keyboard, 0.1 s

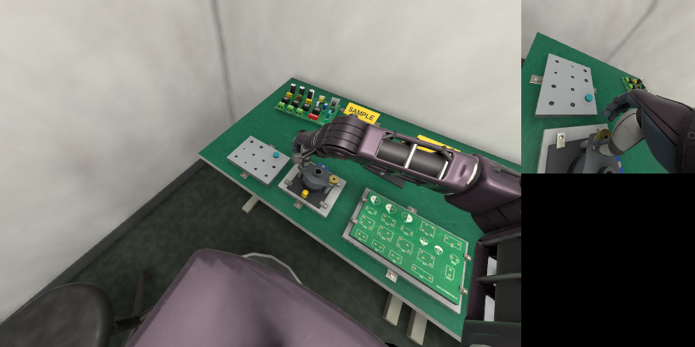R 114 402 312, 0 100 0, -22 0 98, 39, tips 11 10 105, 20 61 105, 5 62 105, -8 34 55, -18 33 50. Base. Camera 1250, 0 84 54, 100 0 0

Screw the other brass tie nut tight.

> w5 x9 thumb 1 1 0
